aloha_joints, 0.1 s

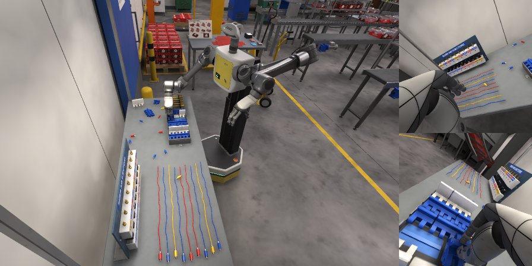R joints 32 24 -37 115 45 -80 -1, 573 -24 101, 2 3 -100, 47 88 3, 0, tips 17 39 134, 20 57 135, 7 48 68, -11 47 60. L joints 49 140 -54 132 114 -36 15, 404 539 403, 0 0 -100, -100 0 0, 104, tips 9 10 133, 25 -112 135, 6 -113 135, -11 -113 131. Torso joints 817. Base. Camera 1055 1142 1066, -41 -61 -68, -86 51 5
[0.848, 2.444, -0.942, 2.305, 1.983, -0.624, 0.267, 1.00, 0.009, 0.010, 0.133, 0.025, -0.112, 0.135, 0.006, -0.113, 0.135, -0.011, -0.113, 0.131, 0.566, 0.416, -0.642, 2.010, 0.783, -1.398, -0.009, 0.00, 0.017, 0.039, 0.134, 0.020, 0.057, 0.135, 0.007, 0.048, 0.068, -0.011, 0.047, 0.060, 0.817, 0.000, 0.000, 0.000]

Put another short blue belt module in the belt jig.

[0.847, 2.443, -0.940, 2.304, 1.982, -0.624, 0.268, 1.00, 0.009, 0.010, 0.133, 0.025, -0.112, 0.135, 0.006, -0.113, 0.135, -0.011, -0.113, 0.131, 0.549, 0.403, -0.640, 2.020, 0.725, -1.402, 0.041, 0.00, 0.025, 0.058, 0.127, 0.021, 0.038, 0.126, 0.007, 0.048, 0.069, -0.011, 0.047, 0.060, 0.817, 0.000, 0.000, 0.000]
